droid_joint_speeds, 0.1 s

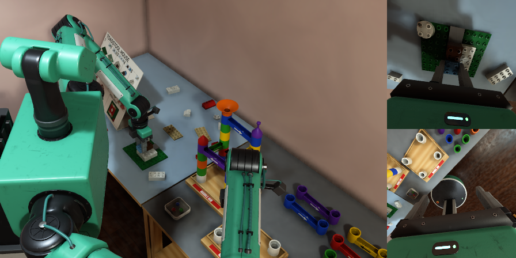R joints 96 39 -83 117 99 -98 79, 484 -129 368, 0 0 -100, 0 -100 0, 110. L joints 69 106 -120 128 58 -49 65, 217 509 49, -1 0 -100, 54 -84 0, 30. Torso joints 668. Base. Camera 308 -762 1234, 7 75 -65, 100 -8 2

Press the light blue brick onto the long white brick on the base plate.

[0.00, 0.00, 0.00, 0.00, 0.00, 0.00, 0.00, 0.00, -0.01, 0.00, 0.00, -0.04, 0.02, 0.03, -0.04, 0.82, 0.000, 0.000, 0.000, 0.00]
